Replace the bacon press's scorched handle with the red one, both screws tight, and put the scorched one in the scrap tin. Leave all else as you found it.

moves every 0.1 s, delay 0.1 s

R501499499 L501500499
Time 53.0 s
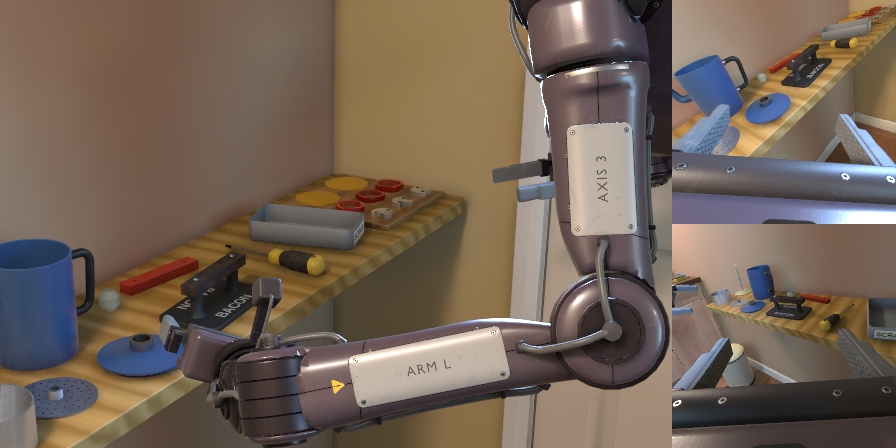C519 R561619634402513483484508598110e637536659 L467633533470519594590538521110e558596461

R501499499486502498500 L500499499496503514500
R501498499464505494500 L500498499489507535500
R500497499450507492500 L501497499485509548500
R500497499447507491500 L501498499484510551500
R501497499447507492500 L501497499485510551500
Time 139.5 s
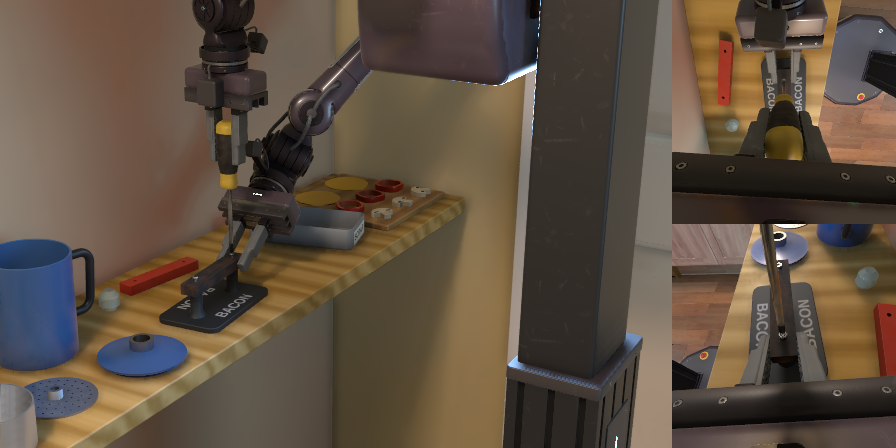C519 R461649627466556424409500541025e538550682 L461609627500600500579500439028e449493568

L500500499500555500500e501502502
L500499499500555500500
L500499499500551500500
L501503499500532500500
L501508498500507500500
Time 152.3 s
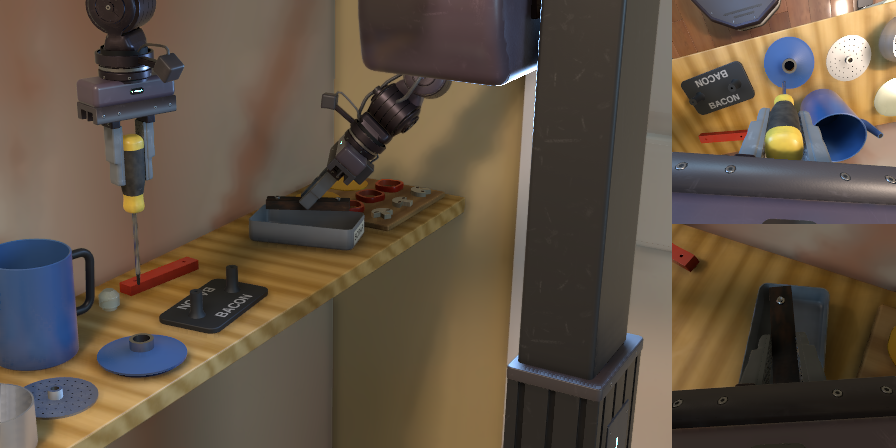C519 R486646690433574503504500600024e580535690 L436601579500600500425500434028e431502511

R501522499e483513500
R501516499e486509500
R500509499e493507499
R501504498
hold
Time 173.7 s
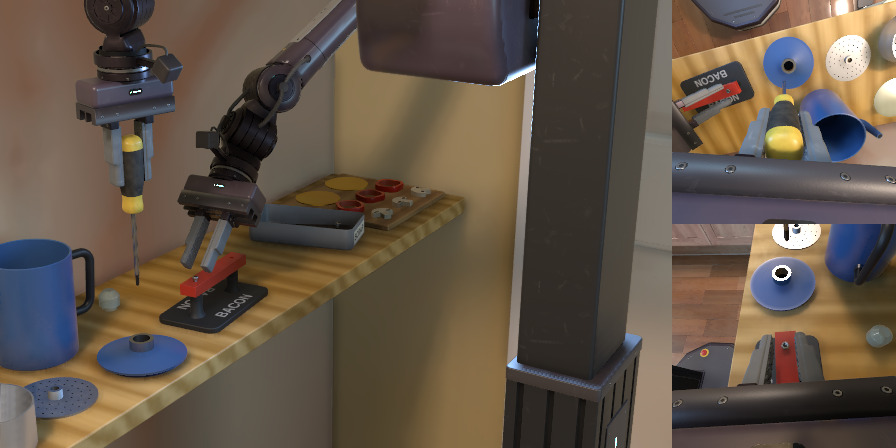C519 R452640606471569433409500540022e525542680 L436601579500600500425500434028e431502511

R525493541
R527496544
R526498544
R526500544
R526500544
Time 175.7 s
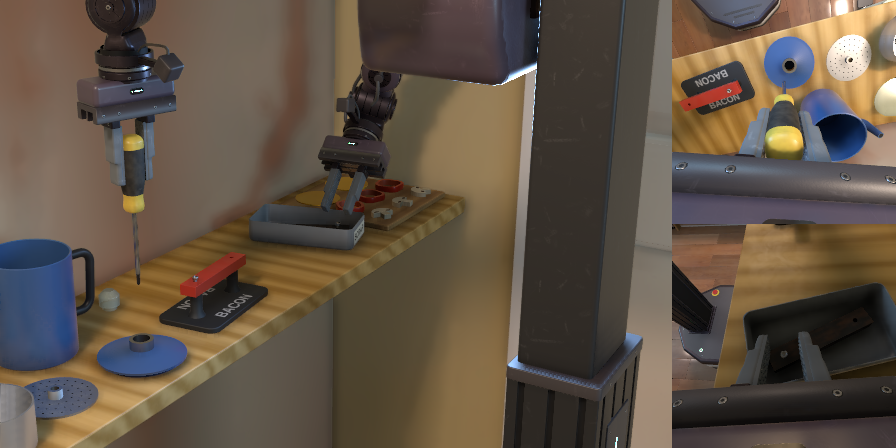C519 R499648689470568433409500540030e554536691 L436601579500600500425500434028e431502511

R500499498
hold
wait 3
R500498497
hold
hold
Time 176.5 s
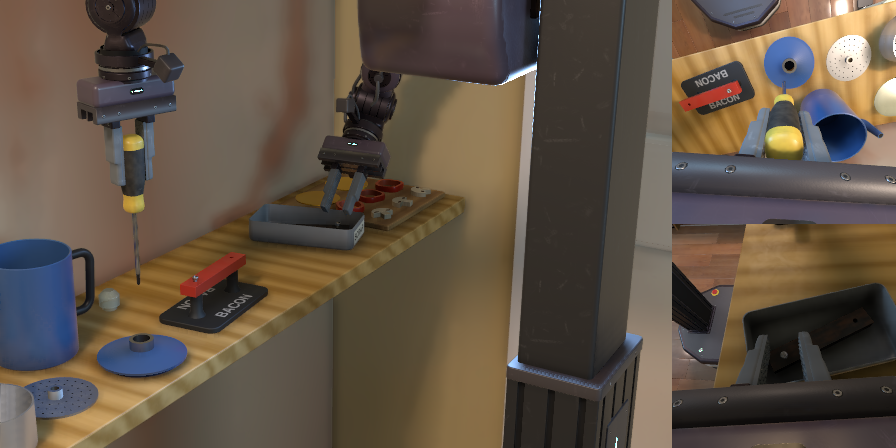C519 R499648688470568433409500541030e554536691 L436601579500600500425500434028e431502511

hold
R501502499500500500488
R502505498
R502508498
R502510498
R501508498
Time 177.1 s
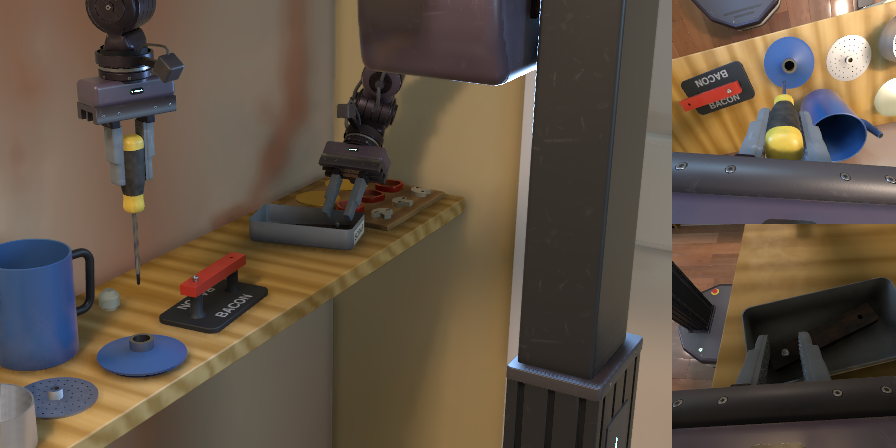C519 R499651689471568433409500541029e553538691 L436601579500600500425500434028e431502511

R500504498
R500501499
hold
hold
R500499499501500500482
hold
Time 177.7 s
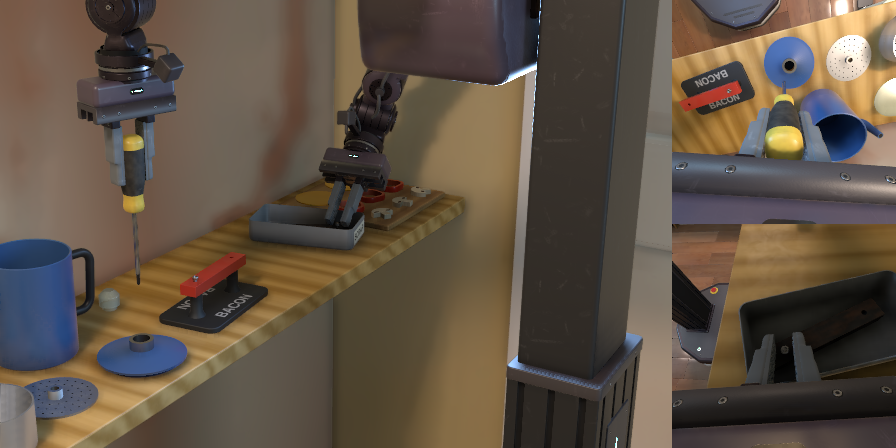C519 R499653688470568433409500541018e552540690 L436601579500600500425500434028e431502511

hold
hold
hold
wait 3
R501496498
R501492498
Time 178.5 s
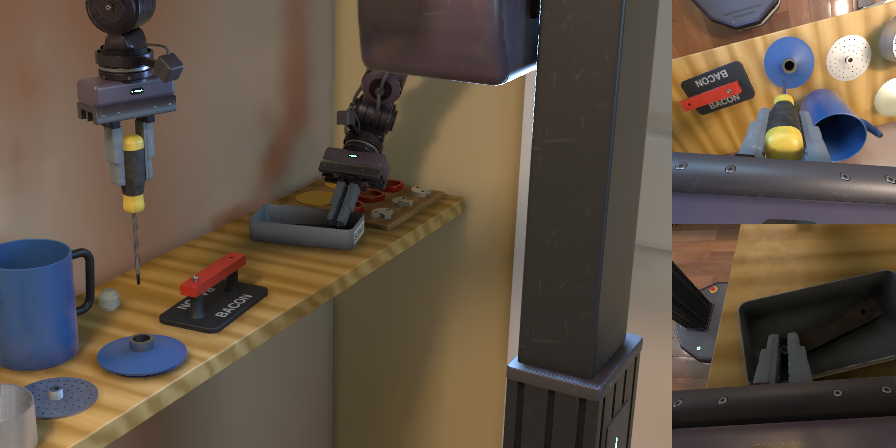C519 R499653688471569434409500541008e552540690 L436601579500600500425500434028e431502511

R500487497
R498481494
R493476487
R487474479
R481476470
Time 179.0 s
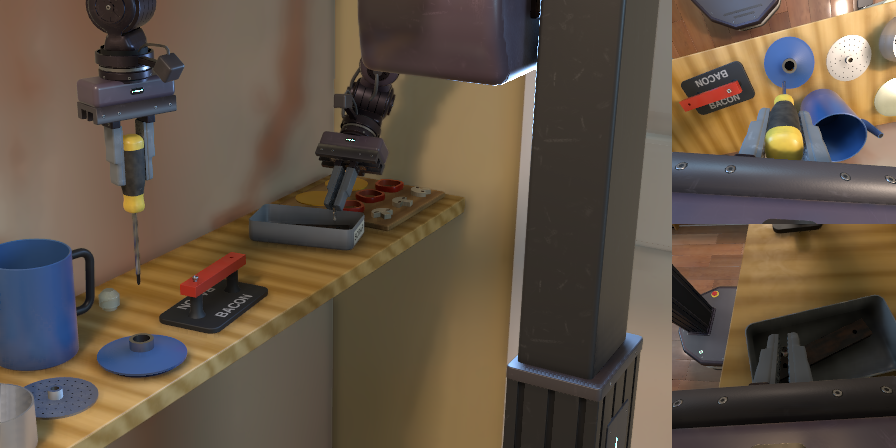C519 R497644685470569434409500541008e555533692 L436601579500600500425500434028e431502511

R477481462
R474486458499500500500
R473490457
R473493457
R473495456
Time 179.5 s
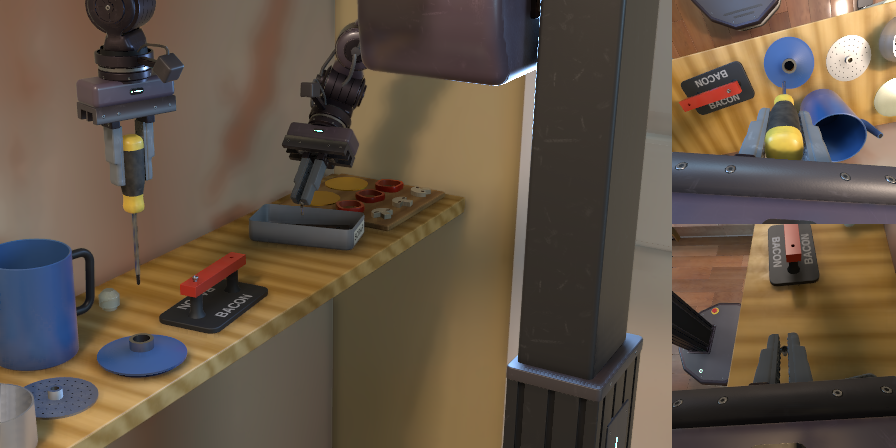C519 R483636664471568433409500540008e556528693 L436601579500600500425500434028e431502511

R473496456e479506497
R473498456e477506495
R475500459e476509494
R477502463
R484503473
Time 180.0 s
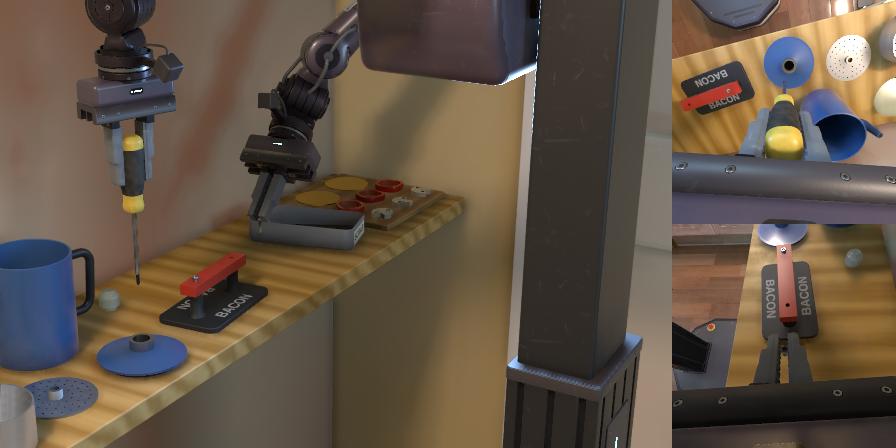C519 R469636641471568433409500540008e546531691 L436601579500600500425500434028e431502511

R491503483 L501499499
R496501492
hold
hold
hold
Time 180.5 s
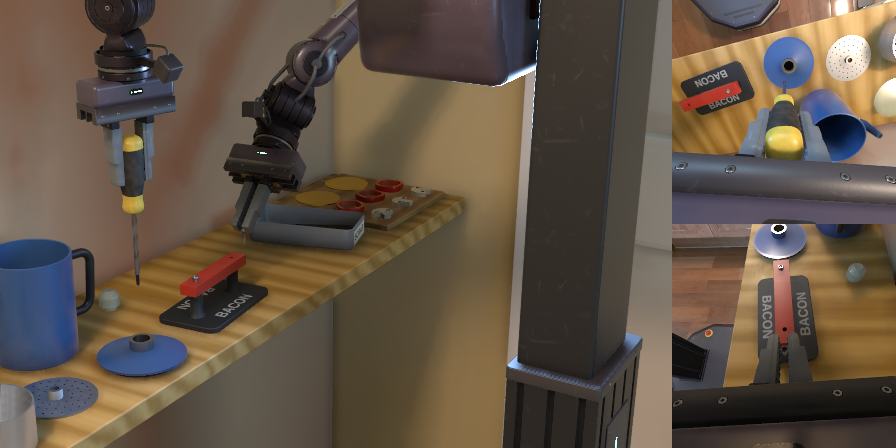C519 R465637634470568433409500541008e541534689 L436601579500600500425500434028e431502511

hold
hold
hold
R501500500
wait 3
R499500496
R497500491
R495501485
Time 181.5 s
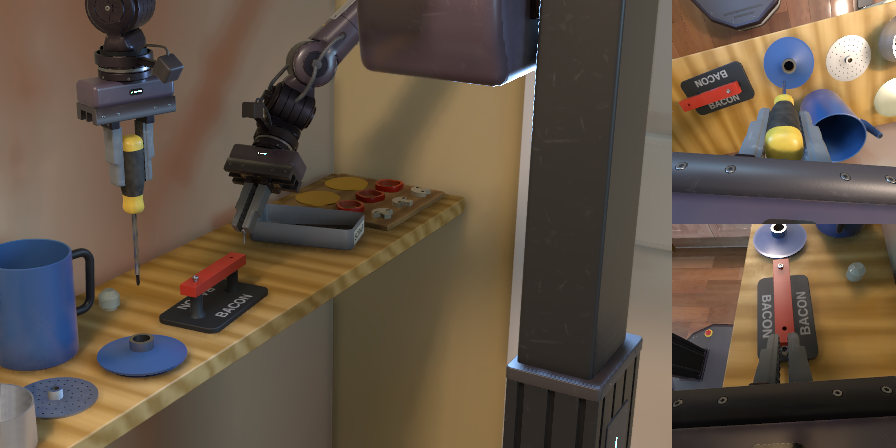C519 R465637634470568433409500541008e540534689 L436601579500600500425500434028e431502511

R494502482
R494502484
R496501489
R499500494
hold
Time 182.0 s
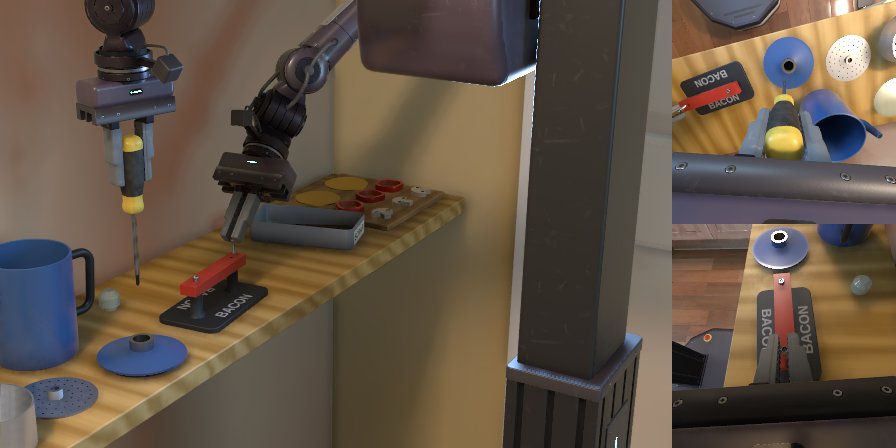C519 R461638627471568433409500541008e536536687 L436601579500600500425500434028e431502511

hold
R501500500
R500501500
R500503500
R501504500
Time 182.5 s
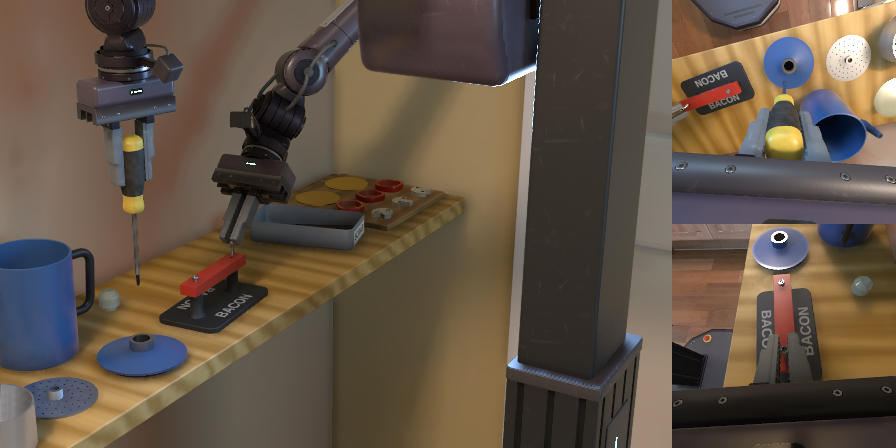C519 R461639626470568433409500541008e536537687 L436601579500600500425500434028e431502511

hold
hold
hold
R501504499
R500508499500500500514
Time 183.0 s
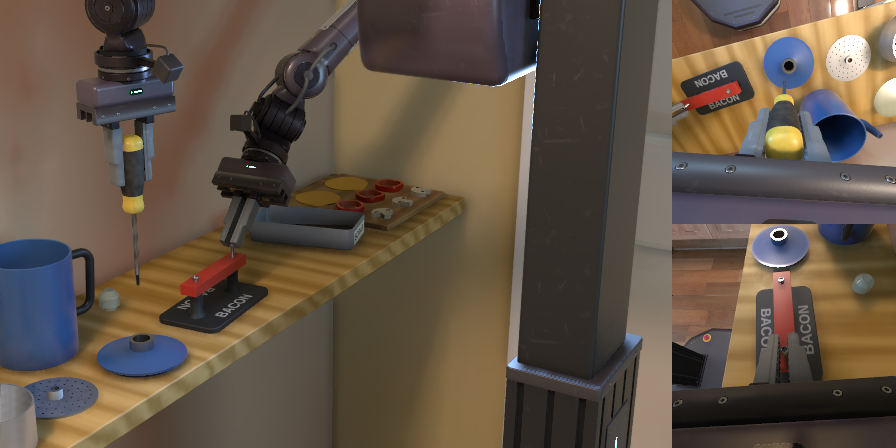C519 R461640626470568433409500541008e536538687 L436601579500600500425500434028e431502511

R500506499
hold
hold
hold
hold
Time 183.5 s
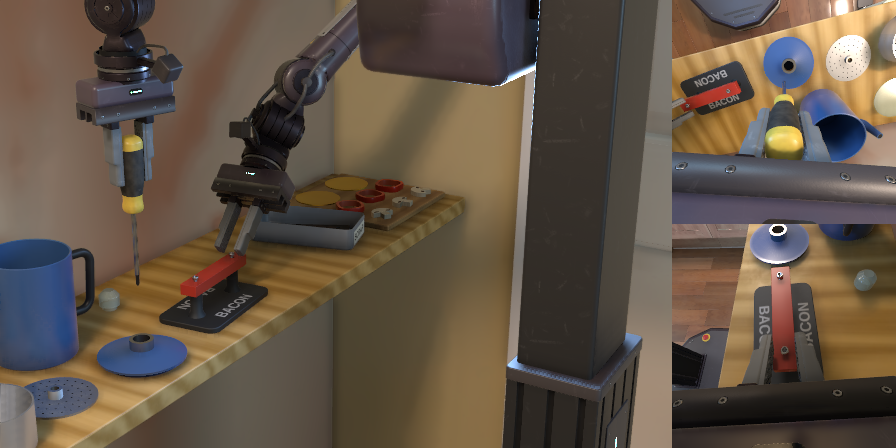C519 R461642626471568433409500541022e535539686 L436601579500600500425500434028e431502511

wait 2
R501499500500500501519 L503497504
R501499500499500501500 L507495510
R502499500498500501500 L512493519
R502499501497501502500 L517493527
R502499502496501502500 L520495534500501500500e500497539
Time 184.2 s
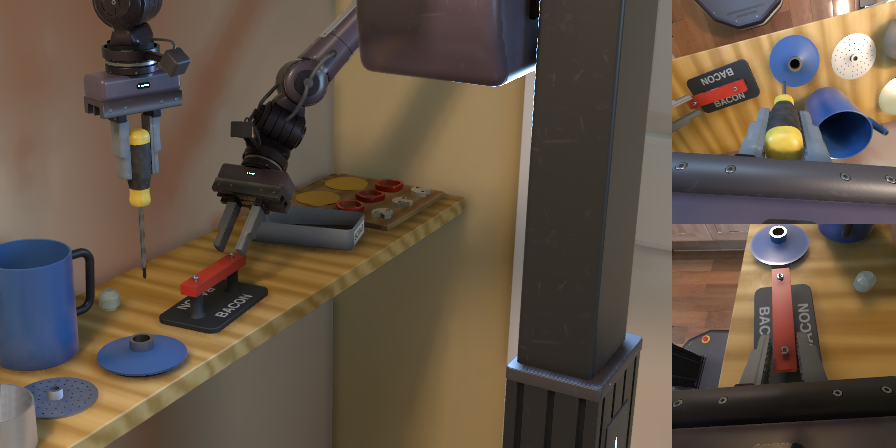C519 R461642626470567432409500541033e535539686 L439600583500600500425500434028e430502516

R502498501496500502500 L522499537e502499543
R502499501496500502500 L521504535e503504540
R502499500496501502500 L518508529e504507535
R501499499496501502500 L512507519501501500500
R501499499496500502500 L508506510
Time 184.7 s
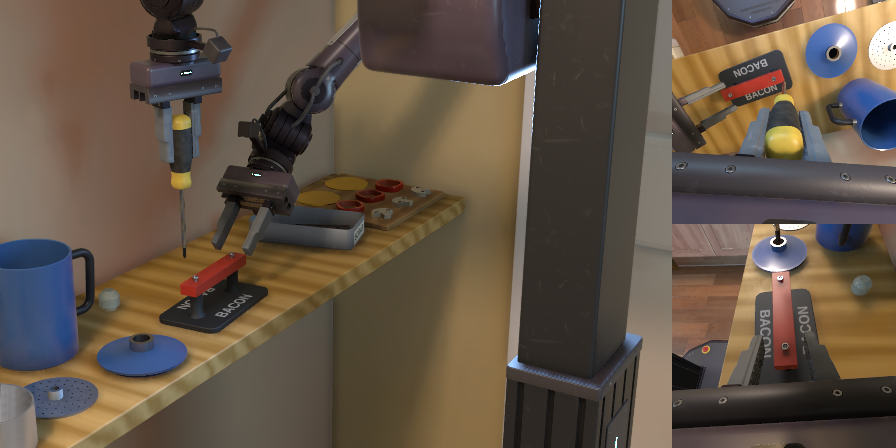C519 R461642627466560428409500542041e538542686 L449601602500600500424500435028e431502536

R501501499 L504503503
R500503499499500501500
R500506498
R501507498
R501507499
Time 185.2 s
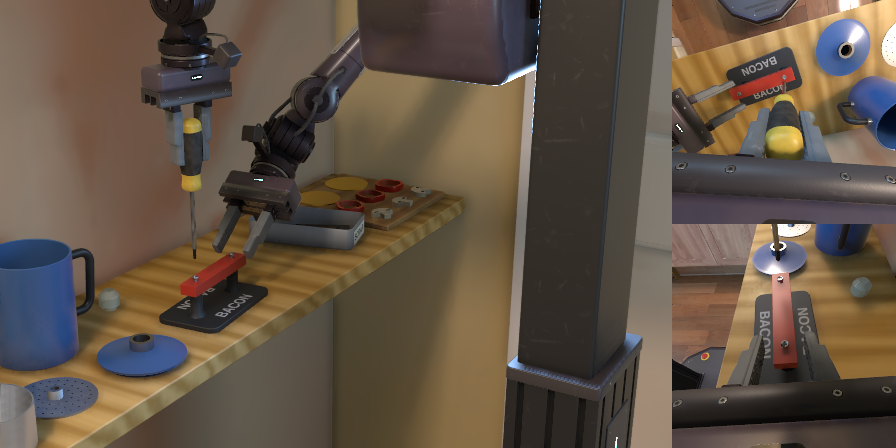C519 R462644627465556425409500542041e538544685 L451603605500600500424501435028e432504540

R500507500
R501507499
R501507499
R501505499
R500502498
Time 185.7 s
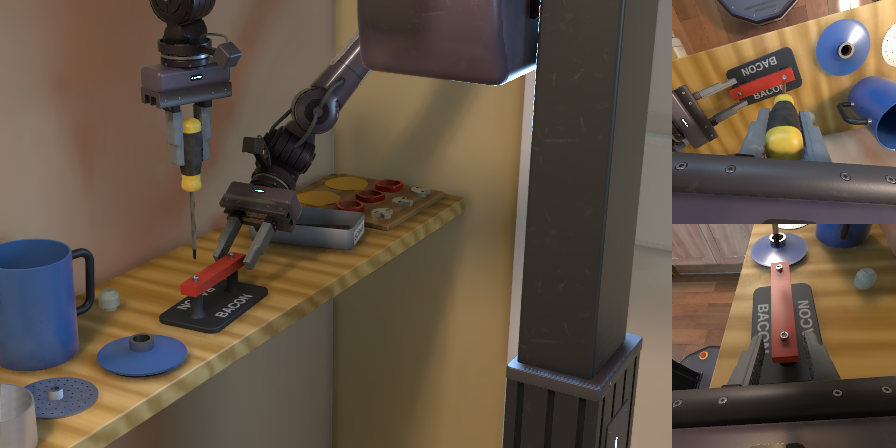C519 R462648628465556425409500542041e537547683 L451603605500600500424500435028e432504540

hold
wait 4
L500499498
hold
hold
hold
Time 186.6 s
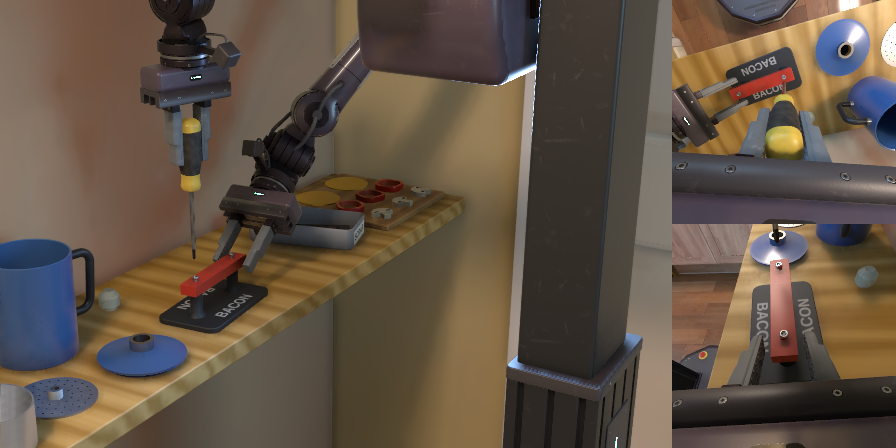C519 R462649627465556425409499542041e537548683 L451603605500600500424500435028e432504540

R500500499499500500500
R499500499499499500460
hold
hold
hold
R501499499
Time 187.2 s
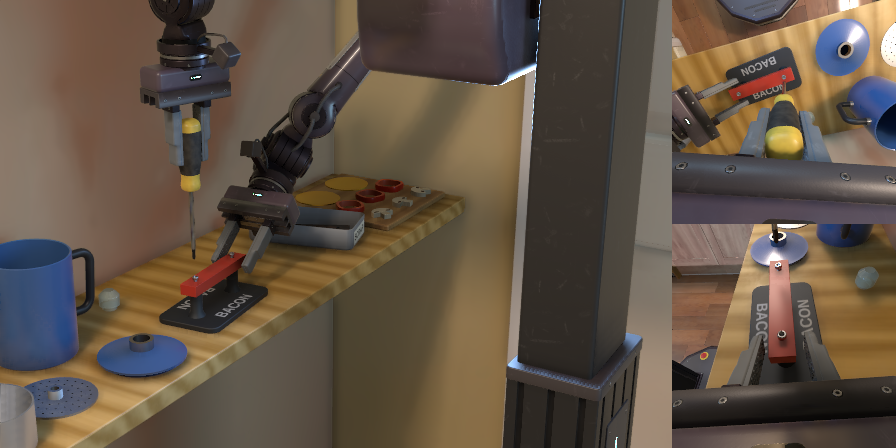C519 R461649627466556424409500541041e536548682 L451603605500600500424500435028e432504540

hold
hold
hold
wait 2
L501510498
L501520499
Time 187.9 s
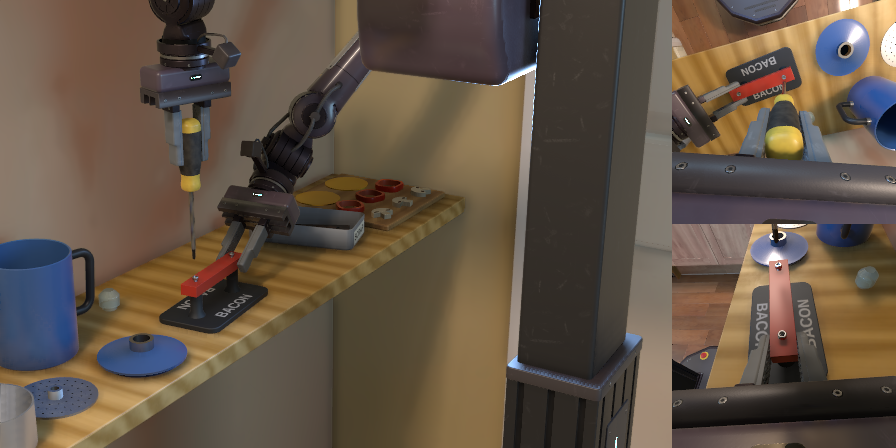C519 R461649627466556424409500541025e536548682 L451603605500600500424501435028e432504540

L501519499
L501512499500504501500
L501505499500523501500
L501504498500544500500e503489506
L501503498500553500500e504487507
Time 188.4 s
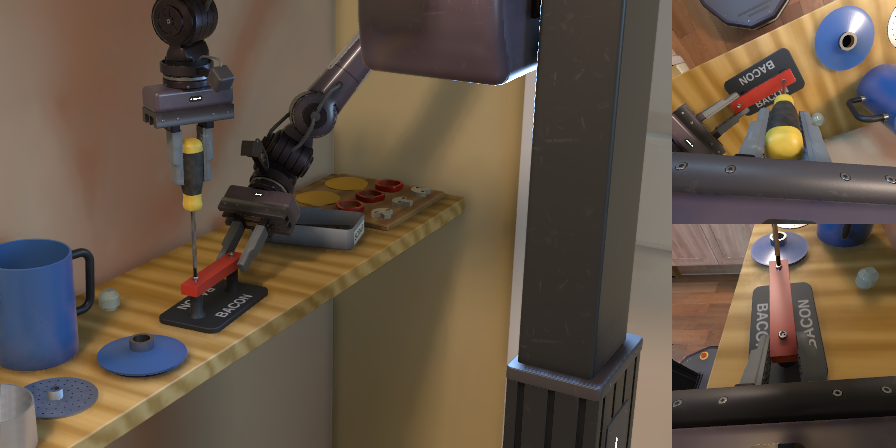C519 R461649627466556424409500541025e536548682 L451610605500600500411500455028e432507542

L501503498500555500500
L501503498500556500500e505488508
L502503498500556500500
L502503498500556501500e507486510
L502503497501556501500
